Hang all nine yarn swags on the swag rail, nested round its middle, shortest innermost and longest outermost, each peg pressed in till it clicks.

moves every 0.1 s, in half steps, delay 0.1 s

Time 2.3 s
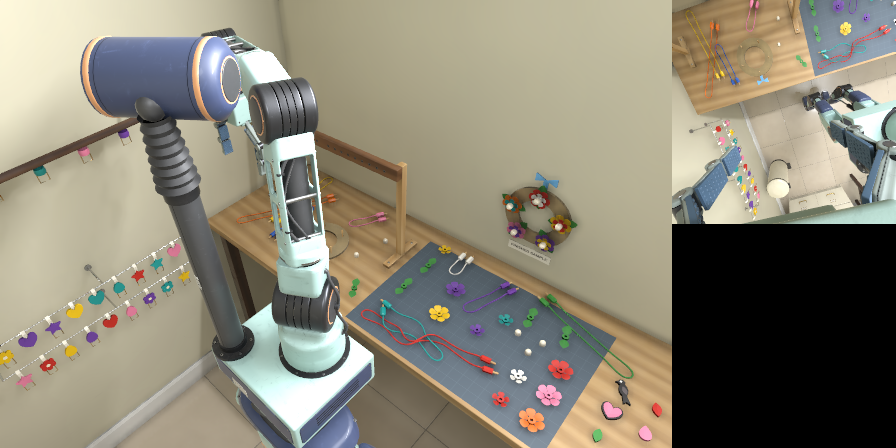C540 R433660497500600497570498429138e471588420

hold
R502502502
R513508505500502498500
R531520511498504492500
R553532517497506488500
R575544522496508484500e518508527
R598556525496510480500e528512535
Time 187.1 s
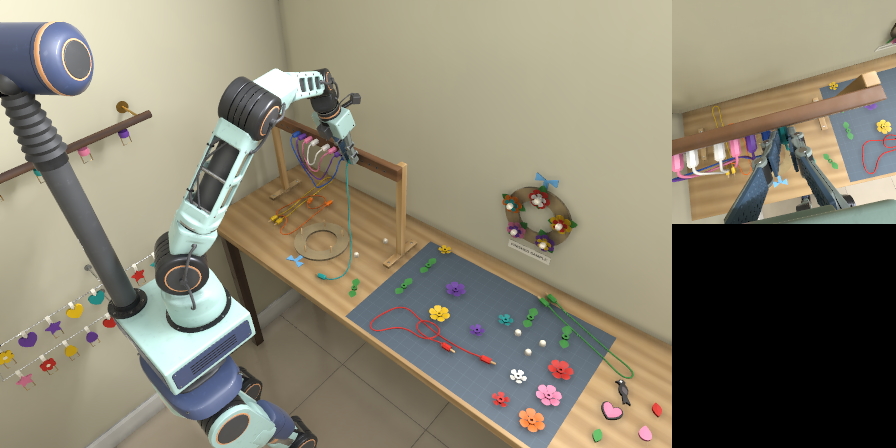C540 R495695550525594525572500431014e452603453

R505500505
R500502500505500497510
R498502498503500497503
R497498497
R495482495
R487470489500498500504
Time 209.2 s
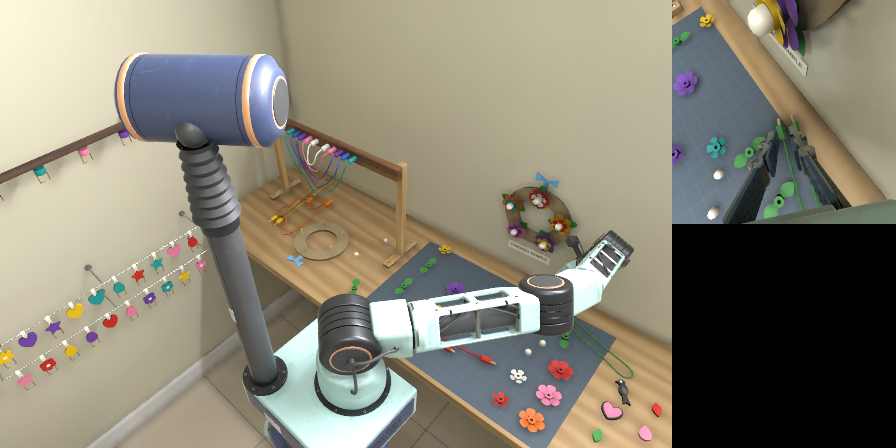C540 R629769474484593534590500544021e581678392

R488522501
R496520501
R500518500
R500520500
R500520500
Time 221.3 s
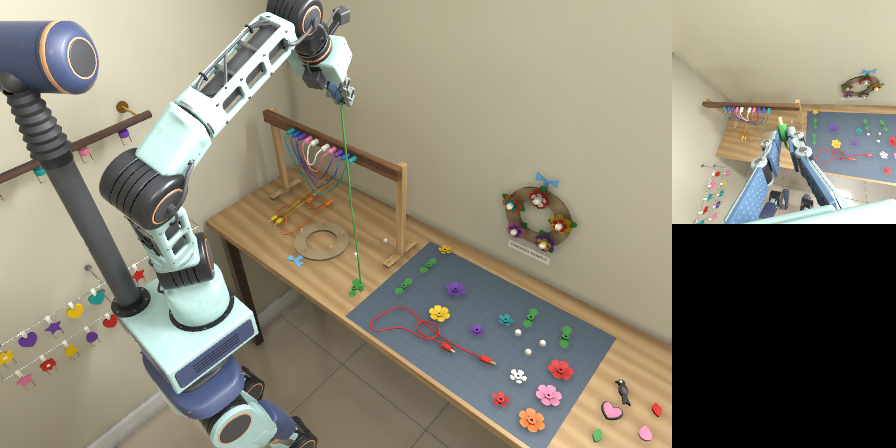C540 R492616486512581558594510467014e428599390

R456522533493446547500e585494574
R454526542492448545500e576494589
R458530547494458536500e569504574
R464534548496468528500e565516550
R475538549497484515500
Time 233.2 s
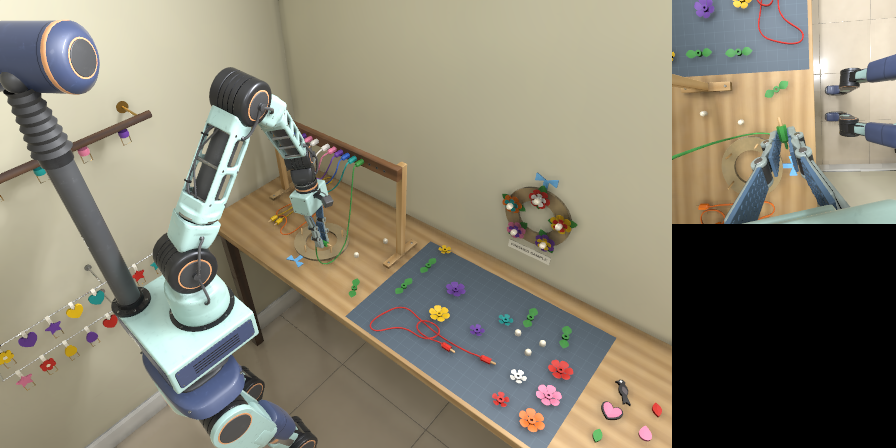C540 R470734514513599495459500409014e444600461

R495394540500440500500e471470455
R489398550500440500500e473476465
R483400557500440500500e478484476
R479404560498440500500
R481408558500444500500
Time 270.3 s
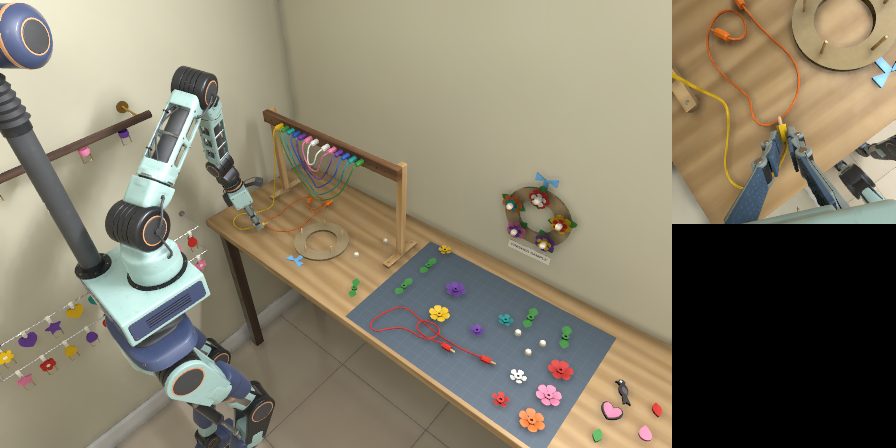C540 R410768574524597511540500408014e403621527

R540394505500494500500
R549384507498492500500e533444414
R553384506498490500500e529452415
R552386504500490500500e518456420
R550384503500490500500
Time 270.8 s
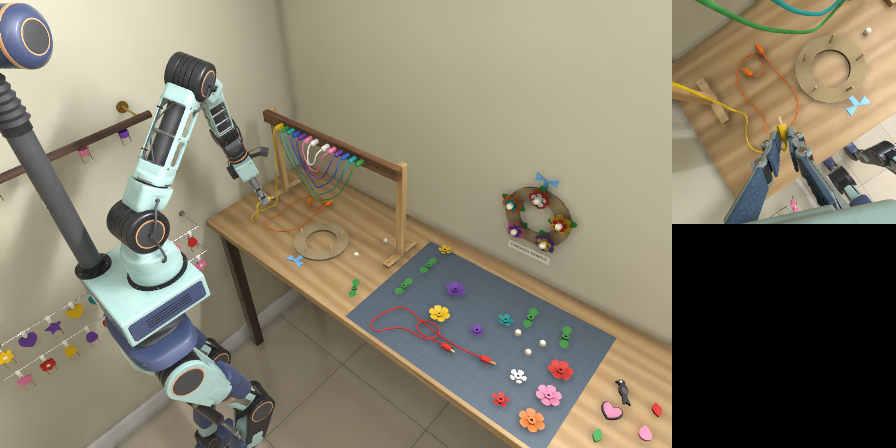C540 R421740576523597512546500411014e409606505

R552382502500490500500
R551386498498490500500
R558394486498490500500
R571404471500488500500
R583428450500488500500e503482434
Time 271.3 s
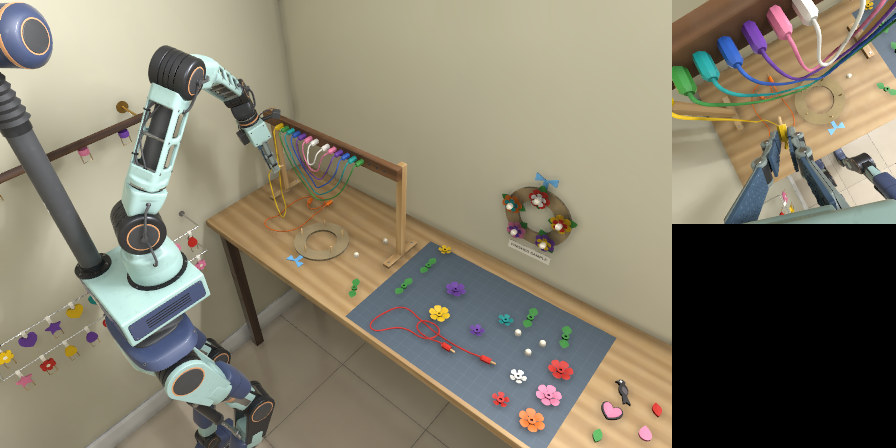C540 R436709574521597514555500416014e408597487

R591450433500488498500e507488435
R597468424500490498500
R596482418500490500500
R593488417500490500500
R595490414500490498500
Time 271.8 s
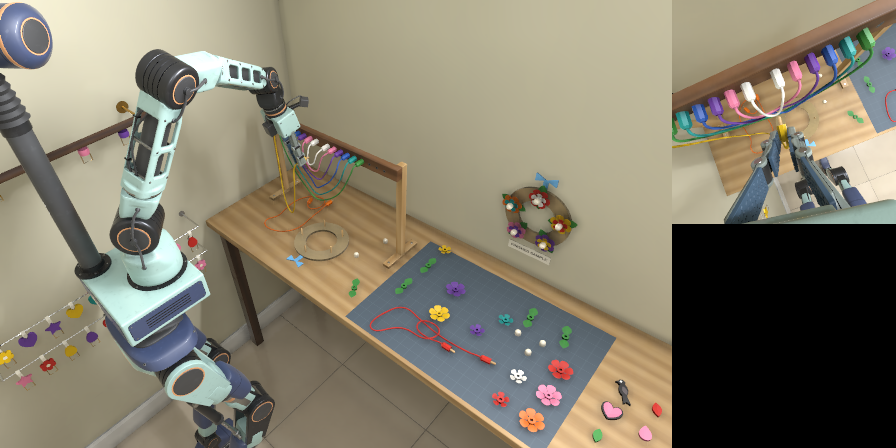C540 R461698556520597517563501423014e410595471

R595490414498490499500e525512449
R596488418498488499500
R594490427500490500500
R590492438500492500500
R577496468500494498500
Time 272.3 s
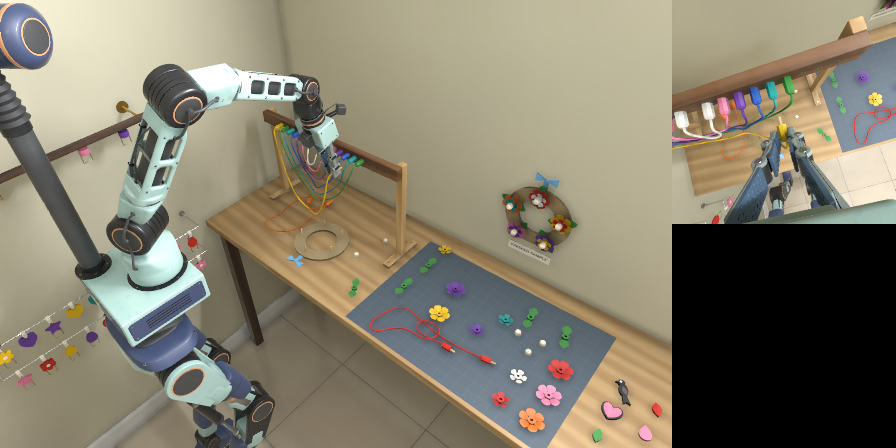C540 R486695534518597519570501429014e419600459

R565496495500496498500
R545498516
R530500524
R514500517
hold
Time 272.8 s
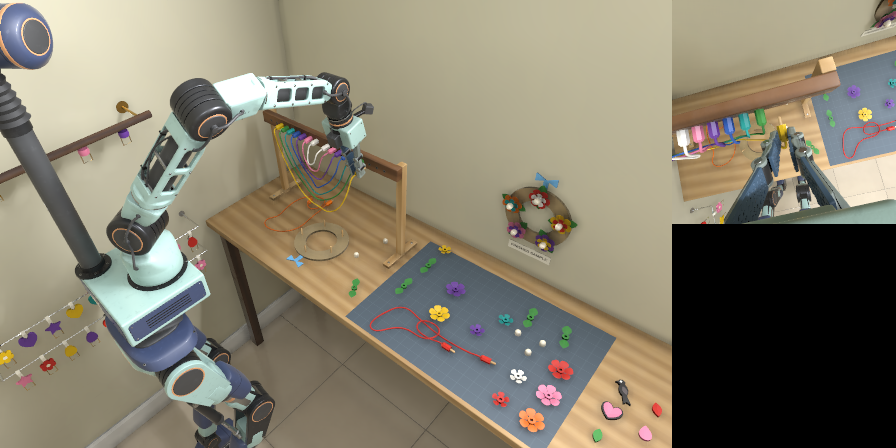C540 R500695535517597519572500431014e427606461

hold
hold
hold
hold
hold
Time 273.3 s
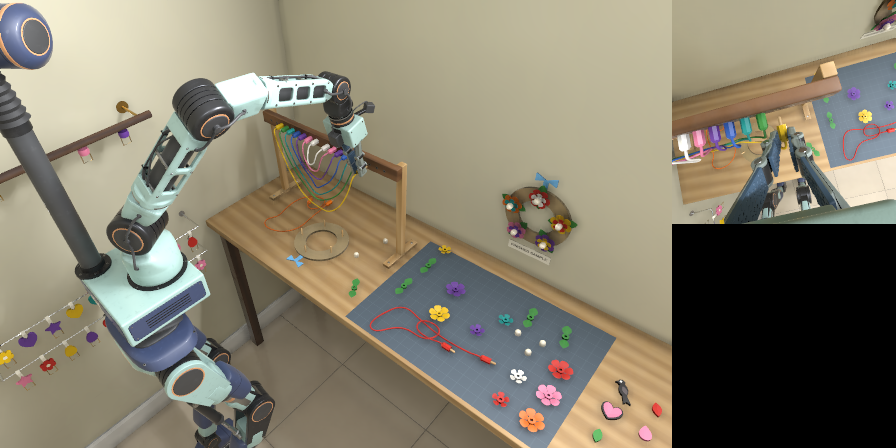C540 R500695535518597519572500431014e427606461

hold
hold
hold
R506500507
R511500512
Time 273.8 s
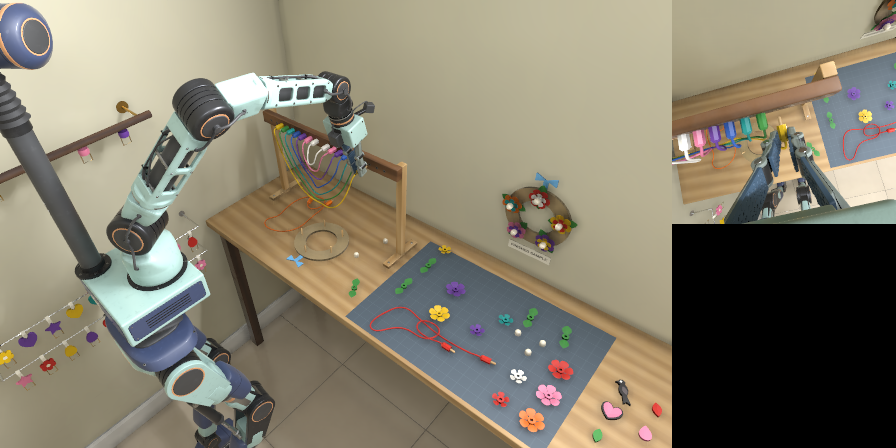C540 R500695535518597519572500431014e428606462

R511500514
R509500512
R511500510
R510500508
R506500507
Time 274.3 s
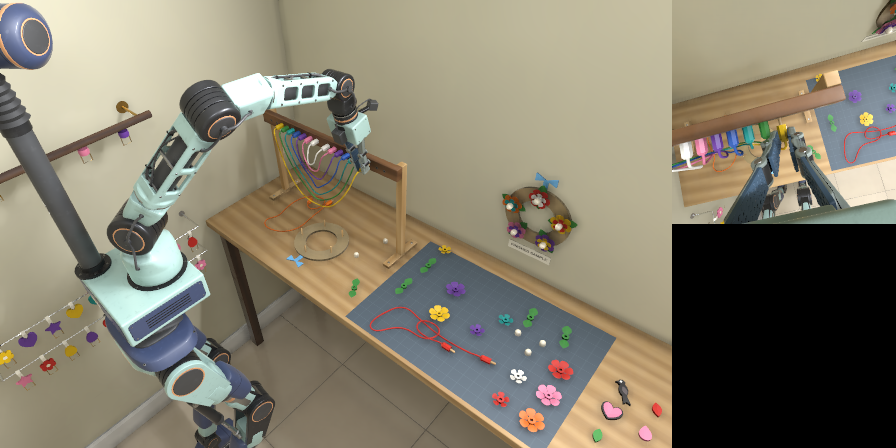C540 R503695539517597519572500431014e430608464

hold
hold
hold
hold
R511500510
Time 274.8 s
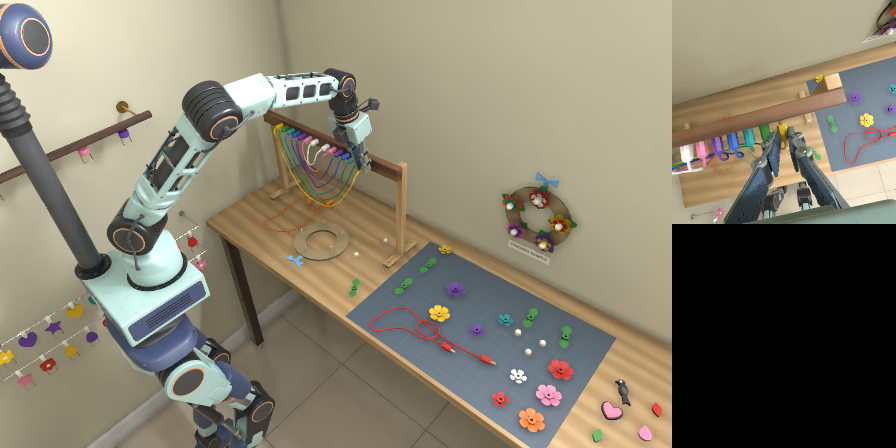C540 R503695539518597519572500431014e430608464

R516500517
R519500520e519516510
R520500522
R519500520
hold
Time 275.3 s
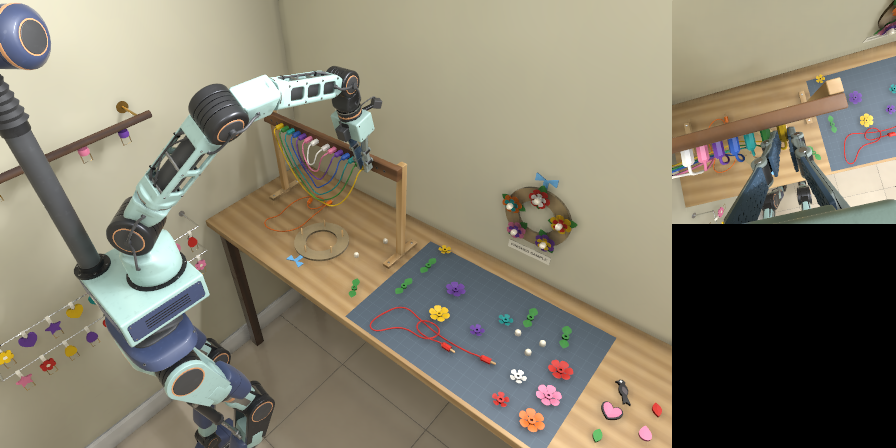C540 R504695540516597517572500431014e434612467

hold
hold
hold
hold
hold
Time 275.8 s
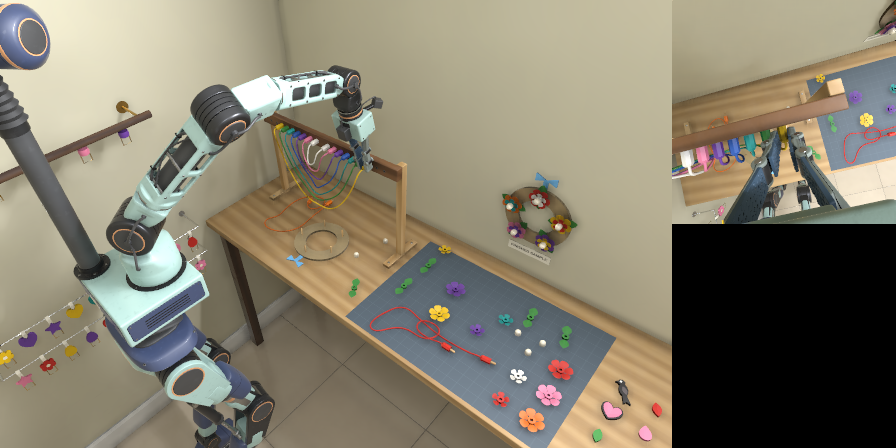C540 R505695541516597517572500431014e434612467

hold
hold
hold
hold
hold
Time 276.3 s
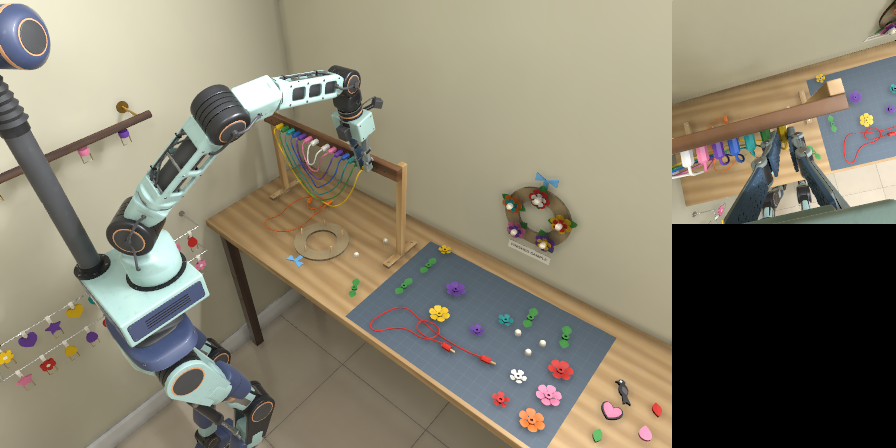C540 R505695541516597517572500431014e434612467

hold
hold
hold
hold
hold
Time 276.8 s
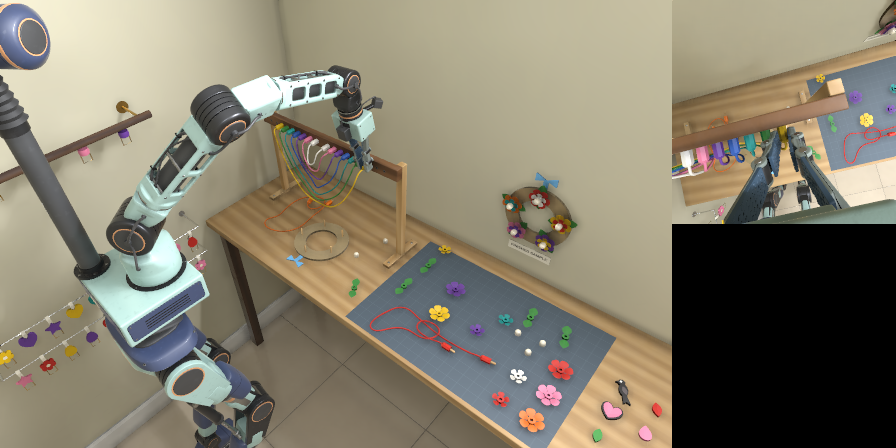C540 R505695541516597517572500431014e434612467

hold
R508500508
R500500498505500495510
R497500497503500495503
R497498495
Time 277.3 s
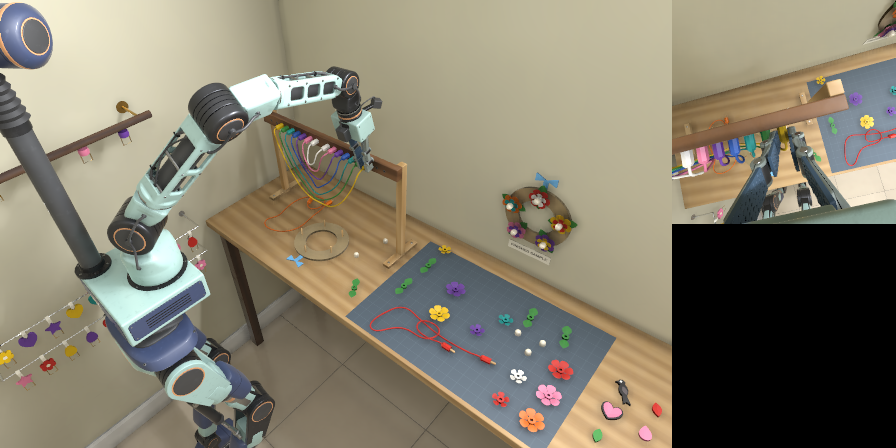C540 R505695540518597518572500431021e432610465

R493482497502500500500
R488470491502500500521
R468464468
R446470455501502498500
R422498475503504495500
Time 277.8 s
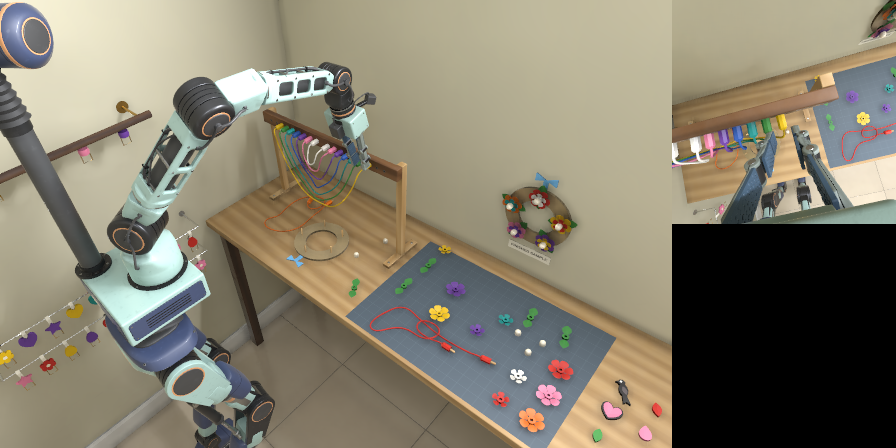C540 R498688534519596520572500430039e423602460

R408532511506504492500e430458492
R410552544506504492500e445468511
R414556561508506492500e458476532
R414558571508506490500e465482545
R412560572508506490500
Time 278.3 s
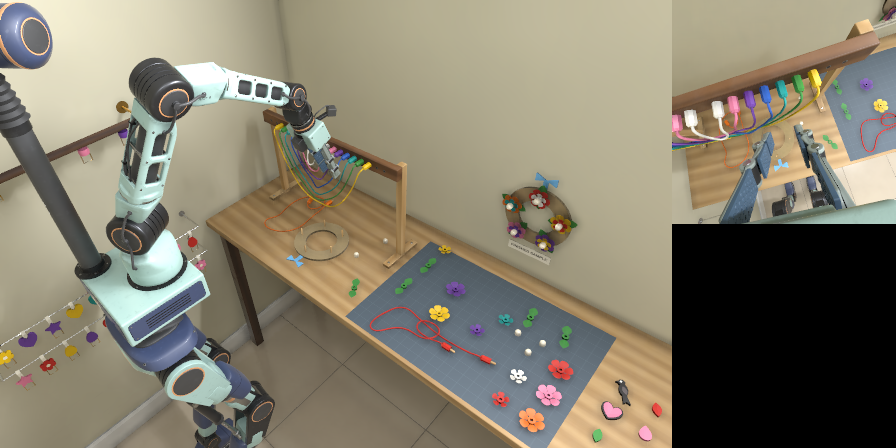C540 R474701545529593525568499427038e408594465

R415558567508506492500
R417556567508506492500
R422556563508504492500e486504563
R428558562508504492500e493510567
R436564558508506492500e493516578
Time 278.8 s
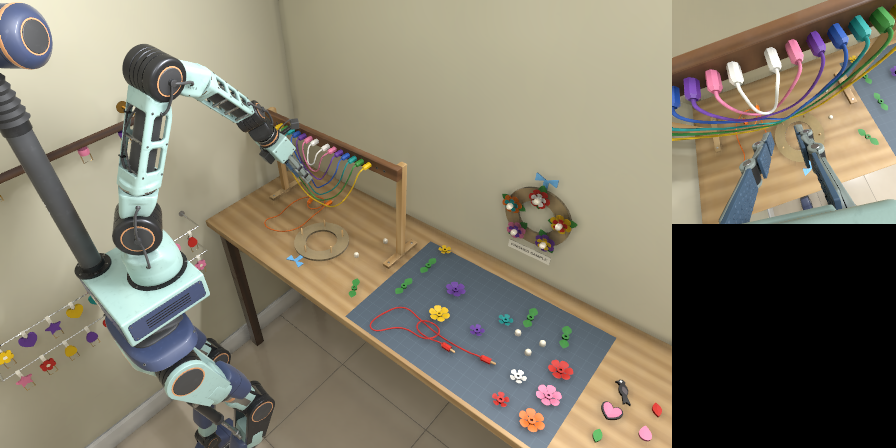C540 R452716562538588530565498424038e402594482

R439570557508506492500e500526586
R445578554508506490500e517540589
R457590551510508489500e538558594
R468602555510508489500
R478608556510506489500
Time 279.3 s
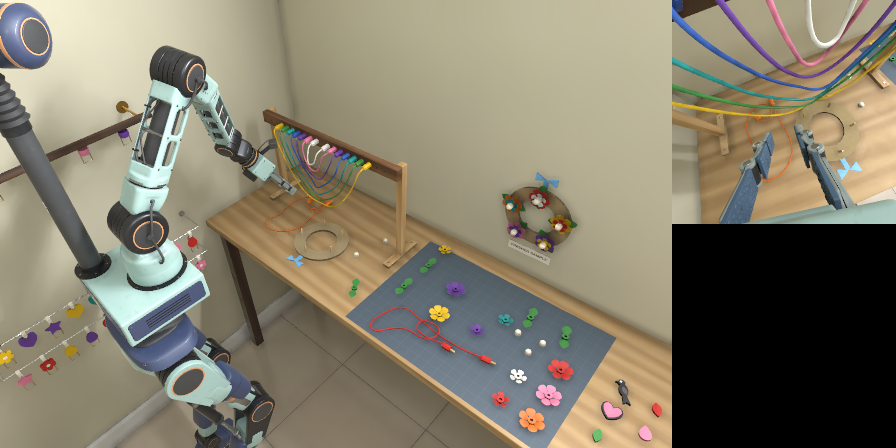C540 R439739576548581533560498420038e409607508

R491606560512506489500
R514594569512506489500
R535576580512506489500
R552554589510506489500
R559536585508504492500
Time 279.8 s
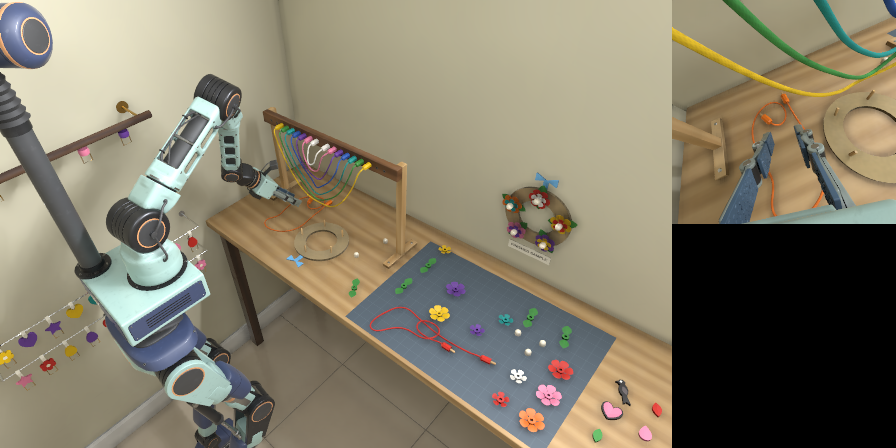C540 R443763596557573538555499417038e417635529

R555526569
R543520552504502499500
R532514540
R523508528
hold
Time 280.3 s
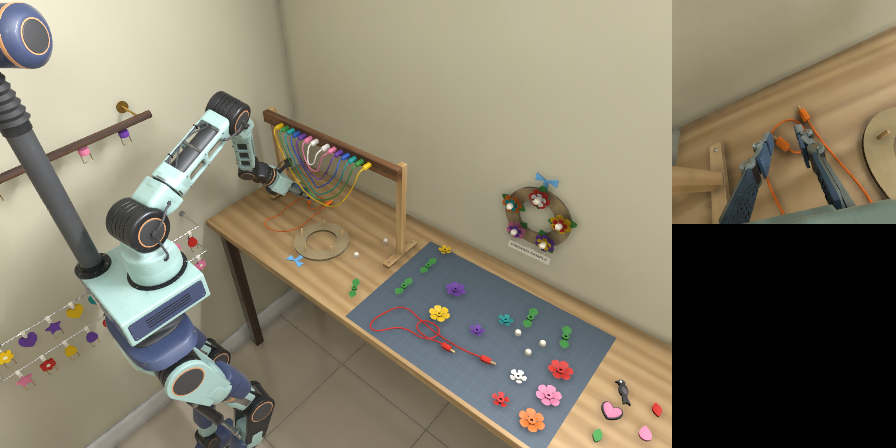C540 R453769610559571538554500416038e418646534

R503500503
R500500500
hold
hold
R496508501500492498500
R492518502500486498500
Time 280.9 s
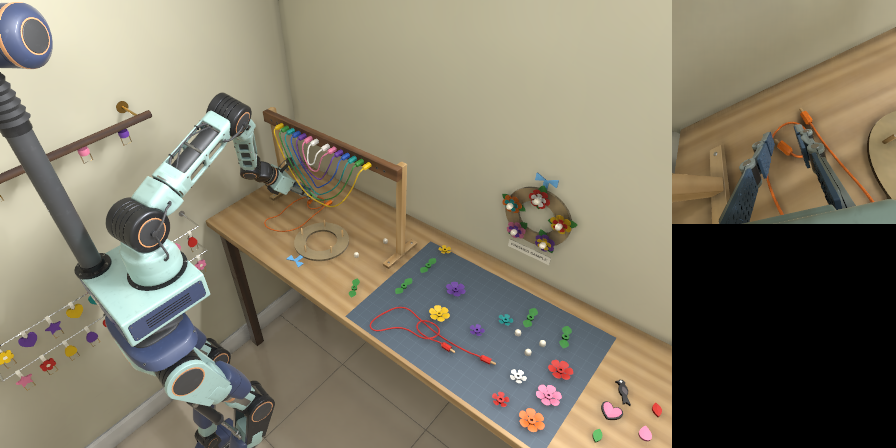C540 R453769610559571540556500417038e419646534

R494522501500490500500
R498516500
R500518500
R500520500
R500522500
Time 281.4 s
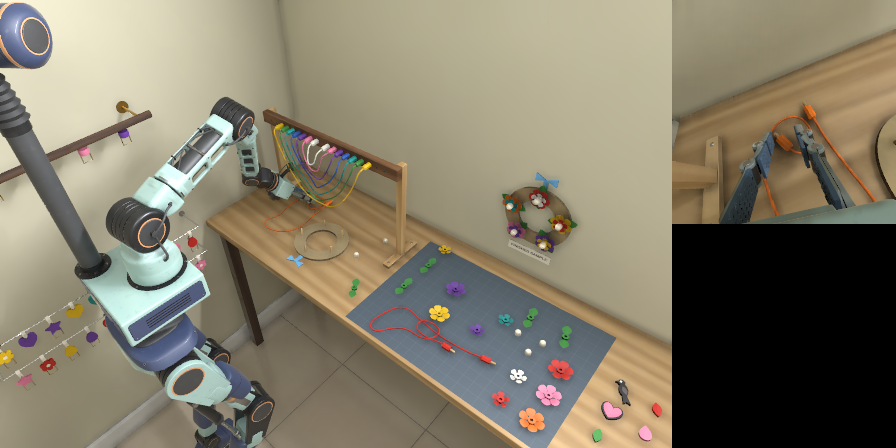C540 R452775610557571542560500420038e420650535

R500518500500500500471
hold
R500504502500500500482
R497502505
R496500501
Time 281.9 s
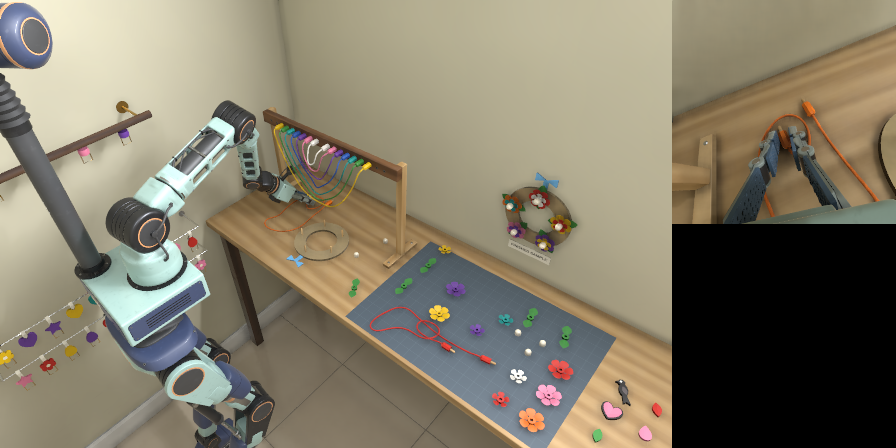C540 R452777610558570542559500419020e420652535

R493502497
R490506492
R490506494
hold
R495506497499500502500
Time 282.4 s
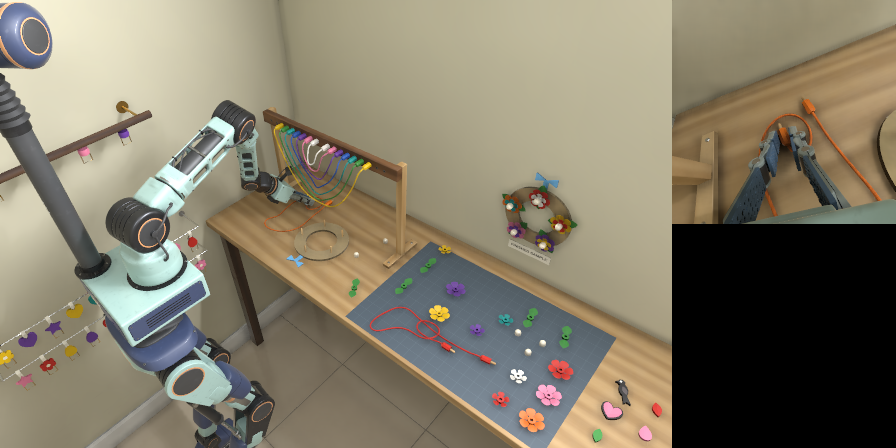C540 R451777609558570543559500420020e420652535

R495506497499500502481
hold
hold
hold
hold
hold
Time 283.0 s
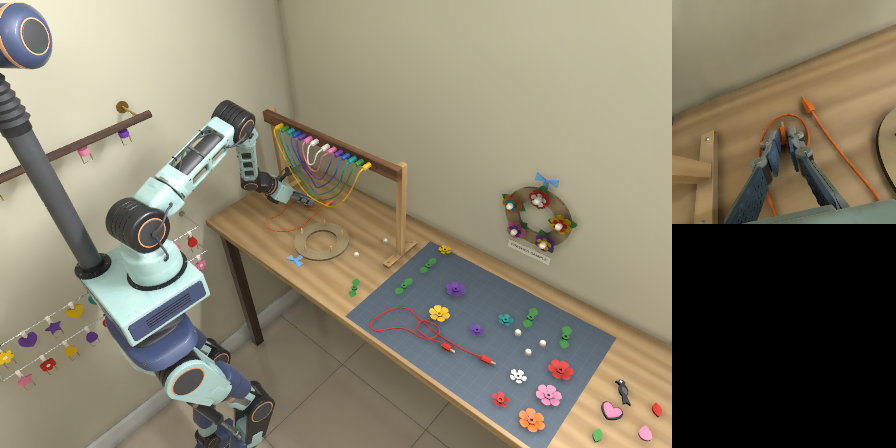C540 R451777609557570542559500420014e420652535

hold
hold
R492490494
R485472487
R477450481499498504500
R463440474497496507500e486428476
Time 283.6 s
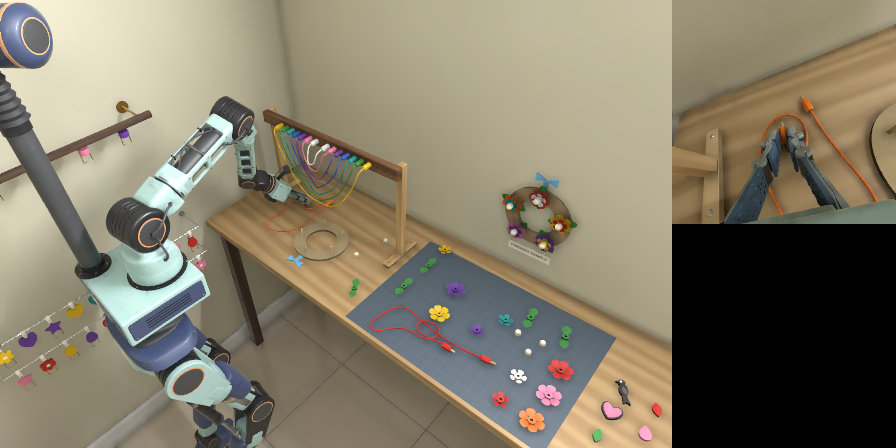C540 R448771607556571542560501420014e420646533

R452432470498494509500
R443428468496494511500
R448422469495492515500
R451416474494490520500
R455408476495488522500
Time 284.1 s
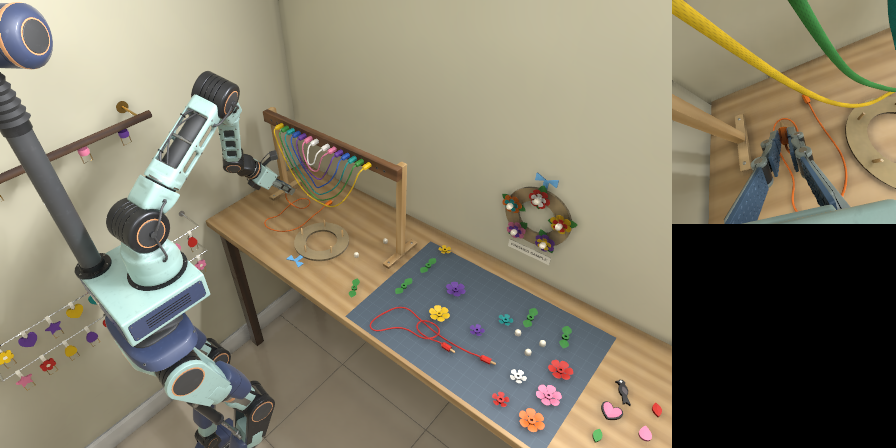C540 R434751598544579544565506424014e415622521

R456404479493486522500
R461406482492488520500
R464408488494488520500e473438428
R466410487495488522500e508456418
R466406485495486524500e532472408
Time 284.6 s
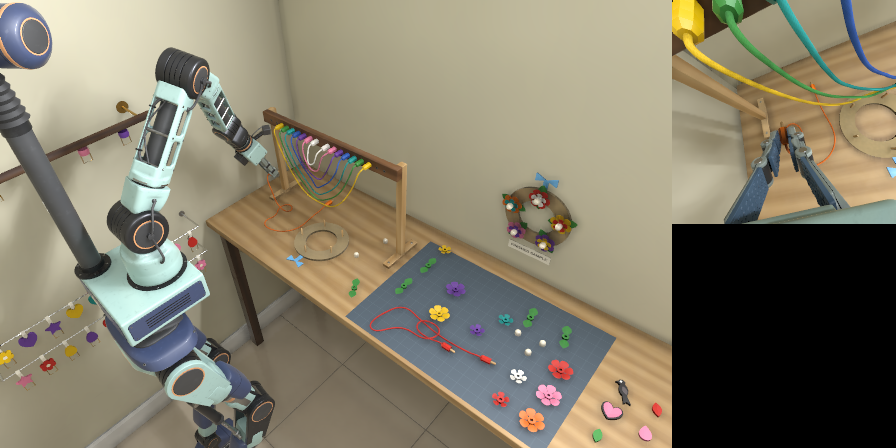C540 R424726593523587543571515431014e408603501

R463402484495486522500e541484410
R463398484495486522500e538490415
R465400482496488519500e530494427
R465402483496490519500e520496436
R469406481495490515500e510496446
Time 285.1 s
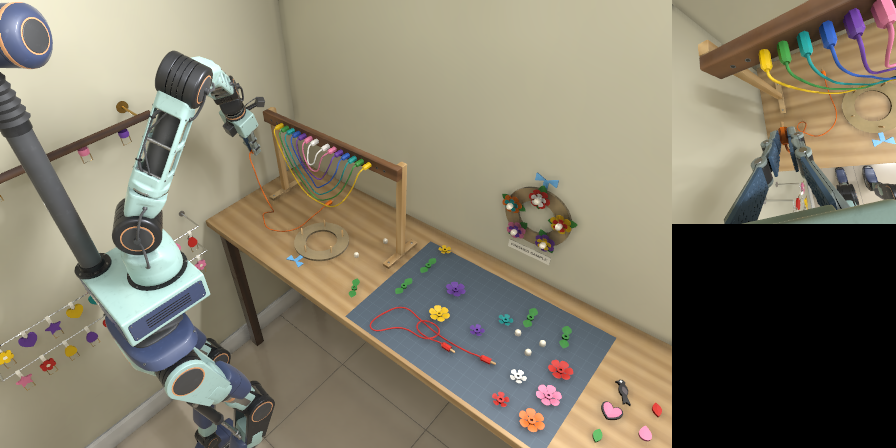C540 R414700588503591540575525438014e415599480

R471408482497492513500e504494454
R473408480498494511500
R475408479498494511500
R477408479498494509500
R477410479498496509500e494496473
